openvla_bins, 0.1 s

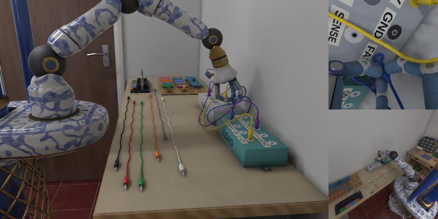R 268 -34 1011, 39 87 31, 92 -39 -5, 7, tips 0 -9 129, 11 4 132, -12 5 132. Base. Camera 1215, 0 -95 -31

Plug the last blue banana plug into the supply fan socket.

128 128 128 128 127 130 0 128 128 128 127 127 128 129 127 128 128 128 128
